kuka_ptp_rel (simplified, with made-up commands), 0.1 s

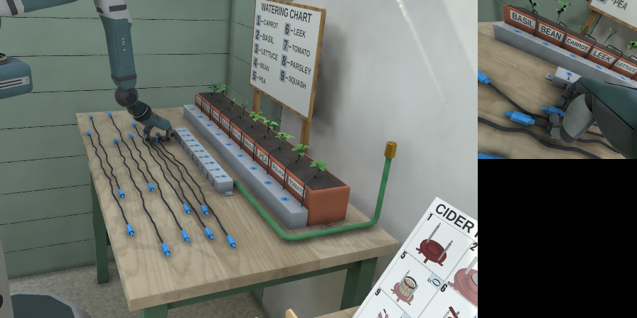R joints 23 66 108 -33 31, 558 -179 818, 21 24 -95, 68 -73 -4, 9, tips 18 29 106, 18 64 108, 6 43 75. Torso joints 771. Base. Camera -662 -1162 1427, 81 43 -39, 49 -87 6

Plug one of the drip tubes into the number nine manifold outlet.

GRIP(9.7)
